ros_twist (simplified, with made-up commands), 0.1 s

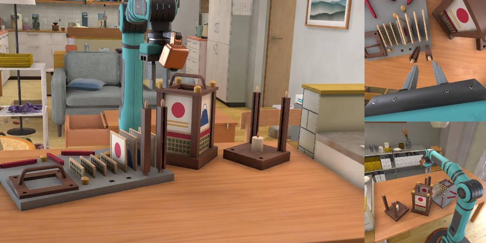R 618 -132 303, 0 1 -100, -15 99 1, 36. Camera 1846 -696 519, -86 45 -24, 46 89 3

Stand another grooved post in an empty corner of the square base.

twist: {linear: {x: 0.010, y: -0.048, z: -0.081}, angular: {x: 0.00, y: 0.00, z: 0.00}}
gripper: {position: 0.036}
